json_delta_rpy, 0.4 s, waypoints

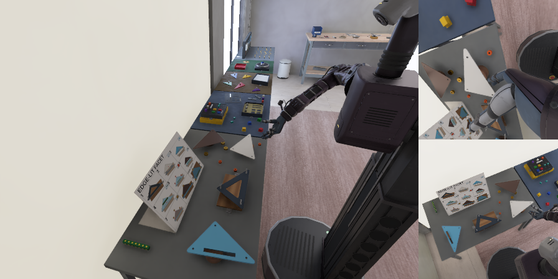R 405 -187 893, 76 64 -14, -10 -9 -99, 81, tips 13 -11 103, 20 89 104, 5 90 105, -8 33 56, -18 33 50. Base. Camera 248 752 1501, 37 -72 -59, -90 -43 -3

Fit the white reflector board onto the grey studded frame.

{"arm": {"position": {"x": 4.1, "y": 3.7, "z": -35.1}, "rotation": {"roll": 0.1, "pitch": 0.0, "yaw": -0.5}, "grip": 0.68, "thumb": {"thumb_x": 0.1, "thumb_y": 17.9, "thumb_z": 1.5}, "index": {"index_x": -0.1, "index_y": -19.0, "index_z": 1.2}, "middle": {"middle_x": 0.0, "middle_y": -17.8, "middle_z": 0.1}, "ring": {"ring_x": -0.6, "ring_y": 0.2, "ring_z": 0.1}, "little": {"little_x": 0.2, "little_y": 0.0, "little_z": 0.0}}}
